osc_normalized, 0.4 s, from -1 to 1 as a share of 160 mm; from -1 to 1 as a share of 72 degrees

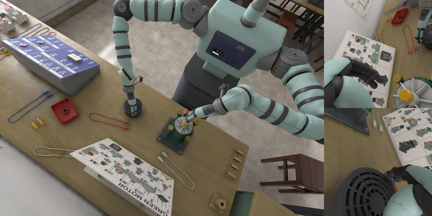R 424 -296 829, 0 0 -100, 71 71 0, 81, tips 14 -20 98, 18 97 99, 3 95 102. L 412 25 1071, 0 0 -100, -72 70 0, 50, tips 12 -8 104, 20 -70 105, 5 -71 105. Base. Camera 748 -42 1659, -44 -12 -89, -52 84 15

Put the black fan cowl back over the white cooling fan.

[0.003, 0.000, 0.075, 0.000, 0.000, 0.000, -1.00, 0.000, 0.000, 0.000, 0.000, 0.000, 0.000, 0.000, 0.000, 0.000, -0.058, 0.272, 0.140, 0.000, 0.000, 0.000, -0.25, 0.000, 0.000, 0.000, 0.000, 0.000, 0.000, 0.000, 0.000, 0.000, 0.000, 0.000, 0.000]
